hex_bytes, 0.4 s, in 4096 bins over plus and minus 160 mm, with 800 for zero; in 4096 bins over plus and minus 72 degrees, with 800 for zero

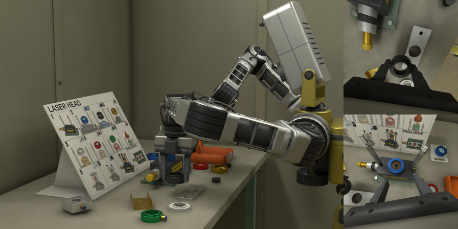R 45 325 1582, -58 79 19, 6 -20 98, 65. L 10 384 1391, 0 100 1, 94 0 -34, 55. Base. Camera 441, 0 14 99, 100 0 0

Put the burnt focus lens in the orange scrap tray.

8E075983E7C38A89EF67A80080080080080080096E800800800
